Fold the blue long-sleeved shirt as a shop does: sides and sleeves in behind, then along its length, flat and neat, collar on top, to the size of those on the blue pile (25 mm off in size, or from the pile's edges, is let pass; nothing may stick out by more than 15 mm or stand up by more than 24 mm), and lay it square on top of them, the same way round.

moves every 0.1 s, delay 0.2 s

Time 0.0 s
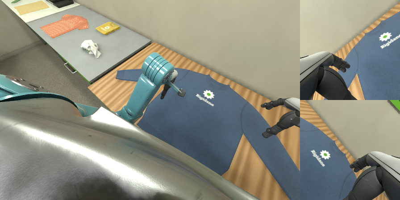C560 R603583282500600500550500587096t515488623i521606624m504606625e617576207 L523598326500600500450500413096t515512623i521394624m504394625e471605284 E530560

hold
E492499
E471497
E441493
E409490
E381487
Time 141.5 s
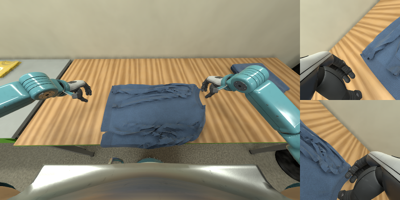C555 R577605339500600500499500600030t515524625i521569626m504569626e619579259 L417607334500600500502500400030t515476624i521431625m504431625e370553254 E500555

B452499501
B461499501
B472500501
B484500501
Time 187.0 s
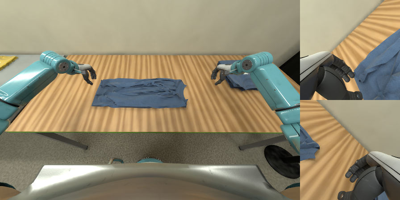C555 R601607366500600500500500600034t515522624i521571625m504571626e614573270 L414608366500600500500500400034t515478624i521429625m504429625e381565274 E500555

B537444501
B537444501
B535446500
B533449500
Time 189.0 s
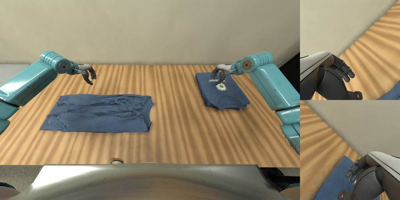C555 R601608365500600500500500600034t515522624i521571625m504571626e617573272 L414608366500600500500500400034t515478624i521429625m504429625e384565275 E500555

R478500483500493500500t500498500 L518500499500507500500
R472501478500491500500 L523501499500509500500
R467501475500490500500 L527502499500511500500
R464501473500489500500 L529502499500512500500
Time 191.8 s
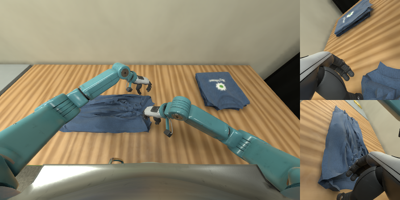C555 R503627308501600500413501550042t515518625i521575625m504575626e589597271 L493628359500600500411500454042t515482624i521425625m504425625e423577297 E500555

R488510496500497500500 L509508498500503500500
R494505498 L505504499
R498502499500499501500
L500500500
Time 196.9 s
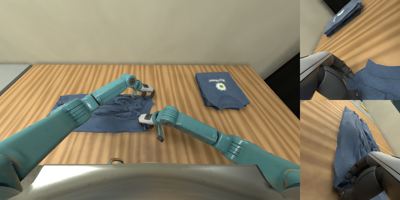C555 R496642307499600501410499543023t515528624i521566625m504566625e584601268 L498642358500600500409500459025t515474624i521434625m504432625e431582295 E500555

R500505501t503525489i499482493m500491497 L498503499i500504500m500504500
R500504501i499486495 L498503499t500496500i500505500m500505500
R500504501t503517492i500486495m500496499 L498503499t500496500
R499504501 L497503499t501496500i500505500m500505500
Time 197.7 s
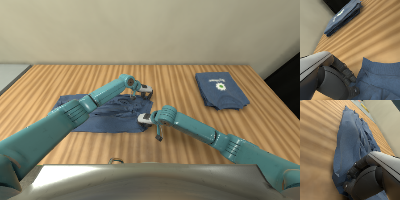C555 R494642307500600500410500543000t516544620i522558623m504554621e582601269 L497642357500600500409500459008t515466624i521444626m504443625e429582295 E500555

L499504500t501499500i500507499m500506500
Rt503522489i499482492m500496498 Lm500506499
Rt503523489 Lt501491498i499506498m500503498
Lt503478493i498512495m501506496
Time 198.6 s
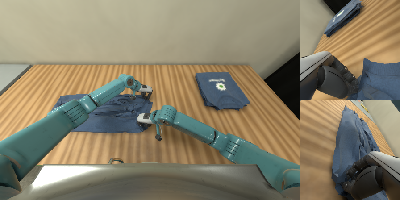C555 R494642308500600500410499543000t517544621i525556624m504552621e582601269 L496642357500600500409500459000t514459624i521456623m505447626e429582294 E500555

Rm501494498
R502505500500500499500i494485494 Lt508475487
Rt507519490i499483492
Rt508519490i498483492m500492496
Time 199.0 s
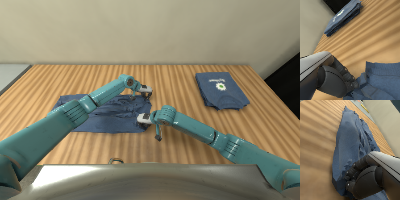C555 R494642307499600500410499543000t511548620i521554624m504555624e581601269 L496642357500600500409500459000t511453621i520458622m507448626e429582294 E500555

Rt506517491i498490495m500491496
hold
Ri497496498
Rt505517491
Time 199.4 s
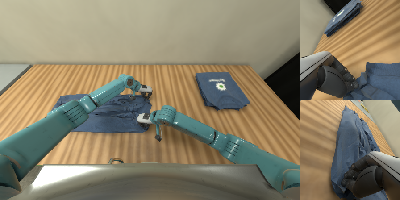C555 R494642308500600500410499543000t514551619i523543620m504555624e582601269 L496642357500600500409501459000t511453621i520458622m507447626e429582294 E500555

R502504500i497495497 L500501500
R502500500i498493496 L500498500
R501495500m501490496 L499493500
R500490500i499492496 L499488501
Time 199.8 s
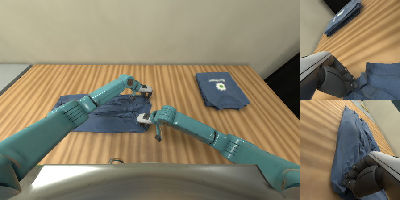C555 R494642307500600500410500543000t512552619i521544621m504555624e582601269 L496642357500600500409501459000t511453621i520458622m507446627e429582294 E500555

R498486500 L499485501
R498484500 L498484500
R497484500 L497485500
R497484500t506516491 L497485500
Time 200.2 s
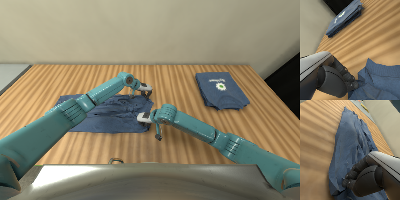C555 R494638307500600500410500543000t513553619i521543621m504555624e581601270 L496637357500600500409500459000t511453621i520458622m507446627e427581295 E500555

R498489499 L498489500
R499495499 Li499513492
Li499512493
Rt505516491 Lt508477487
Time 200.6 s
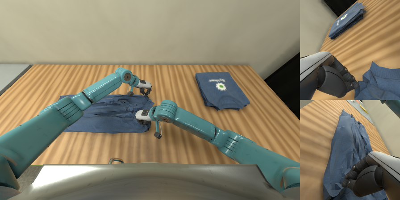C555 R493632307500600500410500543000t513553619i521543621m504555624e580600272 L495631357500600500409500459000t511453621i520458622m507446627e425579295 E500555

Rt504512493i500496498m501493497 L500500500t507481490i500508496m497511494
R500500500500498500500t502491502i502511504m500508501 L500500500500501500500t505504499i502489503m497494500
R500500500500497500500t499467505i503532507m499524502 L499500500500503500500t503531503i504465505m498473501
R499501500500495500500t498459505i503537506m499528502 L499501499500505500500t503538503i503454504m500470501
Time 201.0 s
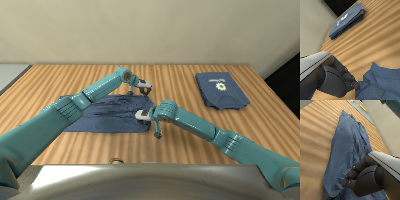C555 R493632307500600500410500543000t513553619i521543621m504555624e580600272 L495631357500600500409500459000t510452621i519457622m506446627e425579295 E500555

R499501500500494501500t501461503i500531502m500520500 L499501499500505499500t503536502i502467501m500480499
R499501500500494501500i498517499m501512499 L499501500500506499500t502519500i500486498m500488498
R499501499500494501500 L499502500500506500500
R499501499500494500500t501497500i498503499 L499501500500506500500t501502500
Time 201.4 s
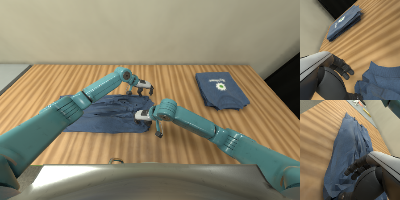C555 R492632307500600500407500537050t512515624i525580627m503582626e581599273 L494631356501600500407501464055t513487624i522416627m504418627e425579296 E500555

R499501500500494500500 L499502499500505500500
R499501500500493501500 L499501499500505499500
R499501500500493501500t501500501 L499501499500506499500t500499500i499500499m500501499
R499501500500494500500i499500500 L499502499500506500500
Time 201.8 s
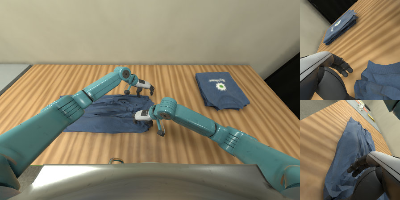C555 R492632307499600500404499529067t514506624i522587626m504588626e581598275 L494632356501600500404501472067t515495624i522413626m504412626e426578296 E500555

R499501500500494500500 L499502500500506500500i499500500
R499501499500494501500 L498501500500506500500
R499501499500494501500 L498501499500506499500
R499501499500494500500 L499501499501505500500
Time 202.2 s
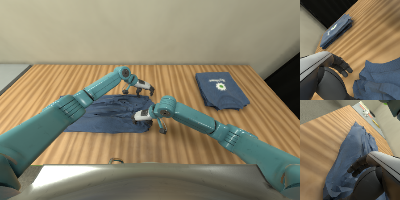C555 R492633307499600500402499519067t515506625i521587626m504588626e581596277 L493633356502600500402502481066t515494624i521413625m504413625e427578297 E500555

R499500500500494500500 L499501500500505500500
R499500500500495501500 L499501500500504500500
R499501500
R500504500500499500500 L500503500
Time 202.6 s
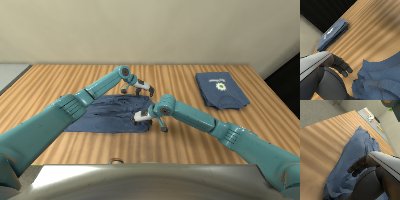C555 R491633306498600500401498511067t515506625i521587626m504588626e581595278 L493633356502600500401502489066t515494624i521413626m504413625e429578298 E500555

R500506500 L500506500
R500507500 L500508500
R500508500 L500508500
R500508500 L500508500
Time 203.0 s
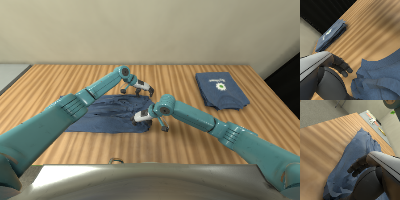C555 R491634306497600500400497508067t515506625i521587626m504588626e581595278 L493634356502600500401502490066t515494624i521413626m504413625e429578297 E500555

R500509500 L500508500
R500509500 L500508500
R500508500 L500508500
R500506500 L500507500
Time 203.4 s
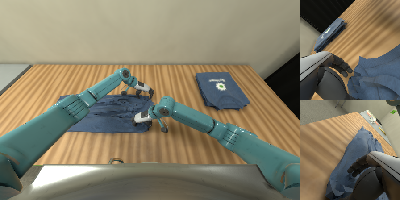C555 R491638306497600500400497508067t515506625i521587626m504588626e581596277 L493638356502600500401502490066t515494624i521413626m504413625e431579297 E500555

R500505499 L500505500
hold
Rt500502500m500499500
Rt501507500i500497500m500497500 L500500500
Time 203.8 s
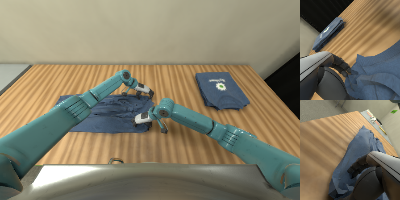C555 R491641306497600500400497508067t515506625i521587626m504588626e581597276 L493641356502600500401502490066t515494624i521413626m504413625e432580297 E500555

Rt501512500i500494500m500496500
Ri500494500m500496500
Ri500495499m500495499
Rt500501499m500495499
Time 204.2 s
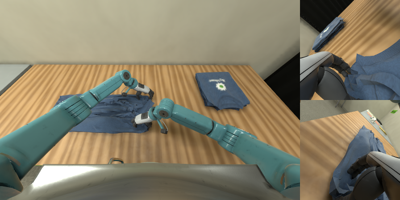C555 R491641306497600500400497508058t516512625i521584626m504585626e581597276 L493641356502600500401502490066t515494624i521413626m504413625e432580297 E500555

R500502501i500498500m500495500 L500501500
R500504501 L500503500
R500505500 L500504500
R500506499i500499500 L500504500t500500501
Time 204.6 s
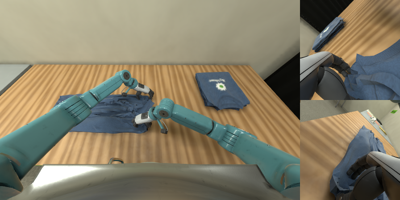C555 R491641306497600500400497508047t516517624i521579625m504579625e581597276 L493641356502600500401502490066t515494624i521413626m504413625e432580297 E500555

R500508500m500499500 L500505500
R501509500 Lt501500501
R502509500
R502508500t500500501 Lt501499500
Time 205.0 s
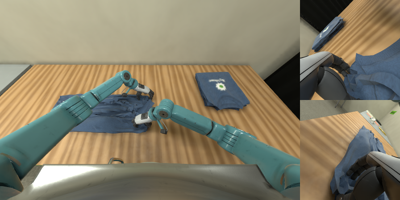C555 R490642307496600501400496508046t516516624i521577625m504577625e580597276 L493642356502600501401502490067t515494624i521413626m504413625e433580297 E500555

hold
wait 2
Rt500503500i500499500m500499500 Lt500497500i500503500m500502500
R502507500t500508499i500496500m500497500 Lt500494500
R501506500t501517497i500490498m500494499 L498504500t500499500i500500499m500501500
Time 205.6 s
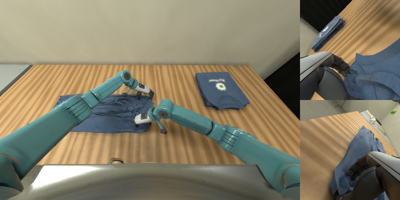C555 R490642307496600501400496508046t516516624i521577625m504577625e580597276 L493642356502600501401502490066t515494624i521413626m504413625e433580297 E500555

Rt502526494i500483497m500490499 L497504499t500495500i500503500m500504500
Rt502526492i500481496m500489498 Lt500488500i500507500
Rt501516495m500491499 L498503499t501475497i500516499m500508499
R502506500t500503500i500493499 L498503500t503465493i499522496m500512498
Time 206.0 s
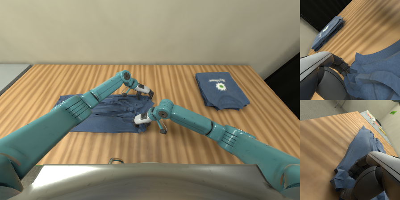C555 R490642307496600501400496508010t517541619i521565623m504567623e580597276 L492642356502600501401502490058t515491624i521418625m504417625e432580297 E500555

Rt499496503i500497500m500498501 Lt503469492i499520496m500513498
R502506500t499495502i500498500 L499503499i500513497m500512498
Rt499493503i500501501m500501502 Lt500496500i500505500m500508500
R502507500t499490503i500503502m500503502 L498502500t499502502i500501501m500504501
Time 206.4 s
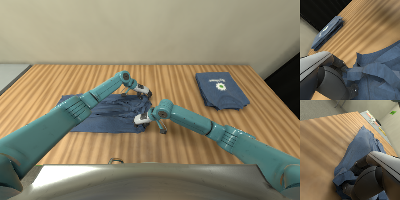C555 R490642307496600501400496508007t516540621i521562623m504564623e580597276 L491642356502600500401502490010t517460619i520439622m504430623e432580297 E500555

Rt499489503i500505502m500504502 L498503501t499507503i500497501m500499501
R502507500t499493502i500503502m500502502 Lt499512504i500493502m500497501
R501507500i500503502 L498504500t499515504i501491502m500496501
R501506500t500498501i500501501m500500501 L497504500t499512504i501496502m500500501
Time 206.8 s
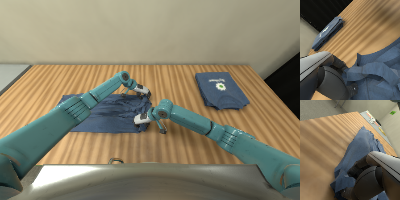C555 R489642307496600501400496508016t515532623i521562624m504564624e580597276 L491642356503600501401503490010t516461620i521438623m504434624e431580297 E500555

Rt501505499i500501500 L496505500t499511503
R501506500t501513496i500495498m500498499 L495505500t499505502i500503500m500503500
Rt502522492i500489496m500495498 Lt500497500i499505499
R500506500t503524490i499485495m500493498 L495505499t501486496i499512496m500505498
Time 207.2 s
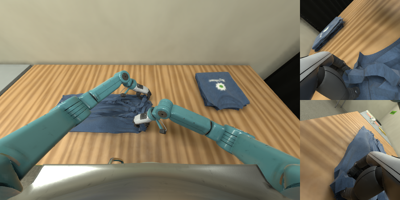C555 R489642307496600501400496508014t515533623i521561624m504563624e580597276 L491642356503600501401503490021t515468623i522432626m504433625e431580297 E500555

R501506500t503521491i499485495m500493498 L496505499t502476491i499518494m500509497
Rt503521490i499485494 L498504499t503476490i499517494m501509497
Rt503522490i500485494m501494498 L498503500m501507498
R501507500t503523490i500484494m501493498 Lt503481491i500515494m500507497
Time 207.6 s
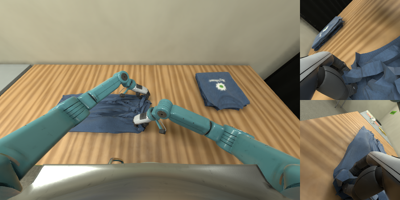C555 R489642307496600501400496508003t515541622i520558624m504559623e579597276 L490642356503600501401503490002t515457621i520441623m504439623e430580296 E500555

R501506500 L497504500t503480491i500516494m500508498
Rt503523489i498483494m500492498 Lm500508497
R500507499t503524488i498483493m500492497 L497504500t503480490i499517493
Ri498482493m500492497 L496505500t503479490i499518493m500509497
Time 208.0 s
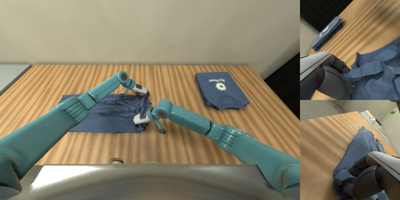C555 R489642307496600501400496508002t516541622i522558624m504559624e579597277 L489642356503600501401503490001t516456621i521441624m504440624e430580296 E500555

R501506500t503525488m500492497
hold
Rt504526488i501482492m501492497 Lt503478489i500519492
Lm501509496
Ri500481492m501491496
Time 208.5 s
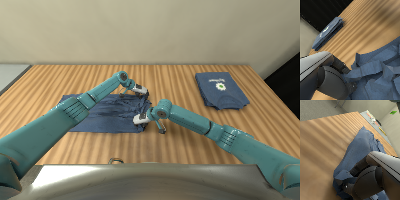C555 R489642307496600500400496508002t514541622i519558624m503558624e579597277 L489642356503600501401503490001t515457621i520441624m504441624e430581296 E500555

hold
Rt503527487
hold
hold
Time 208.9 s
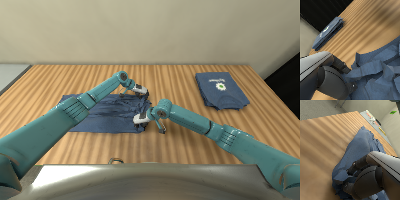C555 R489642307496600501400496508001t517541623i525556625m504557624e579597277 L489642356503600501401503490001t516457621i521441624m504441624e430580296 E500555

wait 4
R501504498 L497503499
R501502498 L497500499
R500498499 L498496500
R500493499m500491496 L499492500500501501500
R499489499 L499488500
R499489500499500499500 L499488500
